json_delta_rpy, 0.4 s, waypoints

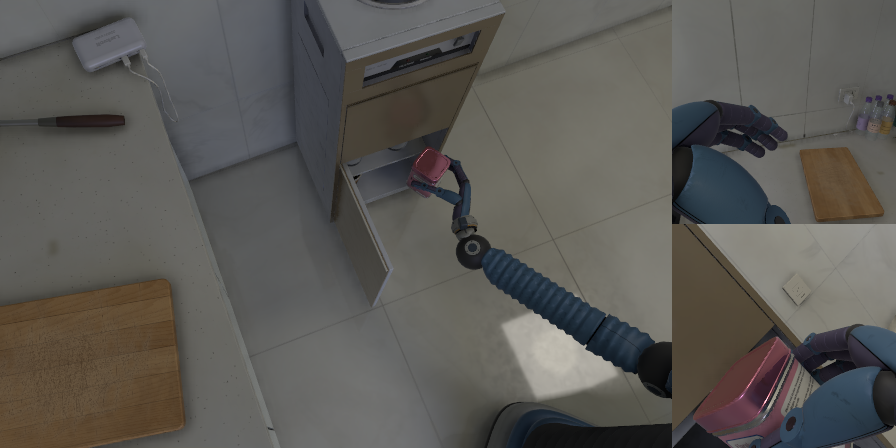R 727 -580 422, 96 -26 -7, -26 -96 0, 77, tips 15 -4 145, 23 88 142, 6 88 143, -11 89 138. L 632 150 1322, 59 -41 -70, -66 -75 -12, 116, tips 15 27 139, 23 -111 142, 6 -111 142, -11 -112 137. Camera 741 131 1854, 10 -32 -94, -92 -40 4

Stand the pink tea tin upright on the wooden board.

{"right": {"position": {"x": -1.9, "y": -0.8, "z": 34.0}, "rotation": {"roll": -0.1, "pitch": 0.7, "yaw": -0.1}, "grip": 0.56, "thumb": {"thumb_x": 0.0, "thumb_y": 19.0, "thumb_z": 2.0}, "index": {"index_x": -0.9, "index_y": -18.7, "index_z": -2.4}, "middle": {"middle_x": 0.1, "middle_y": -9.7, "middle_z": -1.9}, "ring": {"ring_x": 0.2, "ring_y": -5.5, "ring_z": -0.6}}, "left": {"position": {"x": 1.8, "y": 0.8, "z": 34.0}, "rotation": {"roll": 0.0, "pitch": 0.6, "yaw": 0.1}}}
